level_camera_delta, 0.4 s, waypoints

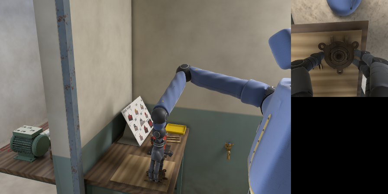R 79 825 1141, -1 100 -1, -39 -1 -92, 83, tips 0 -56 177, 15 50 178, -15 50 178. Base. Camera 882, 0 30 95, 100 -1 0

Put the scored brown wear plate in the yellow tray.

R540428637498517498485t500518498i500484498m500484498 B500500500
